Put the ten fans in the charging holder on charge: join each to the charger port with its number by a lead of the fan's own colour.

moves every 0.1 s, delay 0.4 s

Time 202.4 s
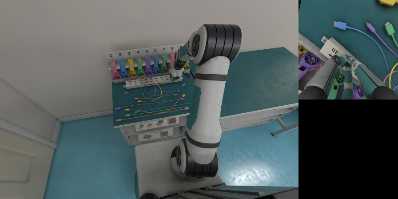C556 R550677419500597523400500499005t500489649i505499650m507511652r495507651l490496648e546550326 E490556

Rt500506496l506503496
Ri496504497
Ri497504497r508491495l506503496
R501498498t500505497r508492495l505503496
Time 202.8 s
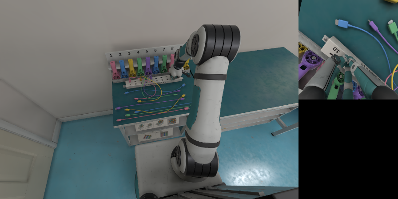C556 R550677420500597524400500499005t500489648i505499650m506510652r495507651l489496648e546551327 E490556

R502494495t500499498i504502500m494493496r504497497l500501498
R504490491500503501500t500487499i516498501m502503497r496507498l489498499
R512490490497513503500t500486498i525496500m508512497r490516497l482496500
R521494491493524504500t500483499i525496497m508513496r490516497
R527499493491532505500t500490500i519495498m508511496r490517499
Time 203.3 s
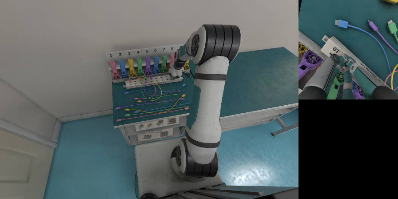C556 R550676420500597524400500499005t500488648i504499649m505510652r494506651l489495647e546550326 E490556

R528501496491535505500i508496498r495508499l496499500
R528502496491535504500t500500501m503503499
R527503496491534503500m502501500l501500500
R522502497492527502500i499499500r500500499l501500500
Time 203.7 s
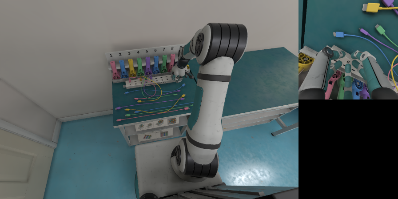C556 R556673416500598517403496524033t500471646i524496648m511519648r486518648l473492647e548549324 E490556

R515502498495518501500t500501500m501500500
R507501498498509500500i499499500m501500500
R502499499t500501500
Rm501500500
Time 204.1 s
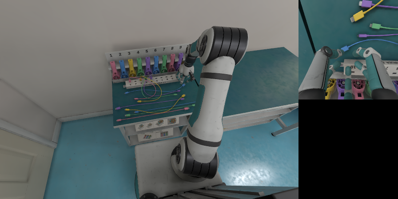C556 R568675414500600504429497570042t500469647i529493647m515523647r483523647l472491647e553553328 E490556

R500499499500500500500t500501500i499499500m501500500l501500500
hold
hold
R501509497500507500500
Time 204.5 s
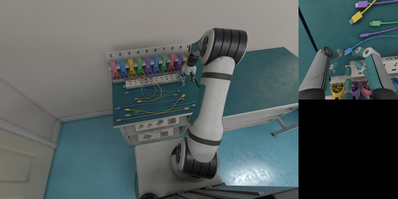C556 R571675414500600501437499578041t500470647i528492647m516523647r483523646l472491647e555555330 E490556

R502519495500512500500
R502523495500510500500
R502521496500506500500
R501516498500503500500
R500510499t500502500i498501500m499498500r501499500l502500500
R500505500t500505500i495502500m497495500r503496500l505501500
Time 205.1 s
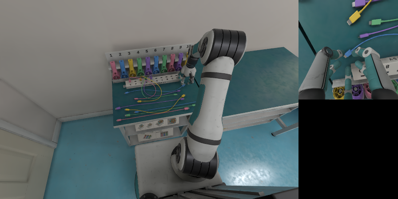C556 R571679413500600500445500584041t500471647i527491647m516523647r483523646l473491647e555556332 E490556

R500503499t500505500
Rt500506500i495502500m496496500r503496500l505502500
Rt500506500i495502500m496495500r503496500l505502500
Rt500506500i495502500r503496500l505502500
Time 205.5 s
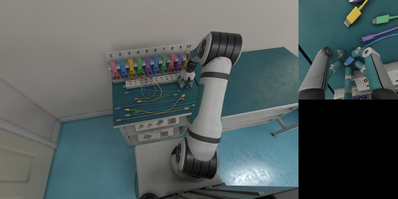C556 R571687412500600500450500587040t500471647i527491647m516522647r483523646l473491647e556560334 E490556

Rt500506500i494502500m496495500r500500499l501501500
Rt500506499i499500499m499499499r500500499
Rt500506500
Rt500505500
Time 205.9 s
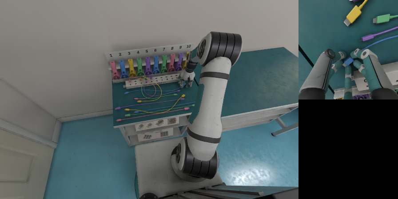C556 R572687412500600500450500587028t500478647i522493647m513518647r486519647l478492647e556560335 E490556

Rt500505500
hold
Rt500505497i492503497m495493496r505493497l508503497
Rt500510494i485505493m491486492r509486493l515505492
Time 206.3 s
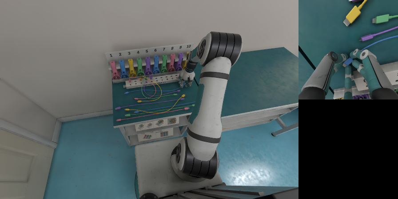C556 R571687412500600500450500587022t500486647i521492647m511516647r486519647l479492647e556560335 E490556

Rt500514491i481507489m487482488r512482489l520507488
R500500499500500500500l518507489
R500497498m489483489
R500492497
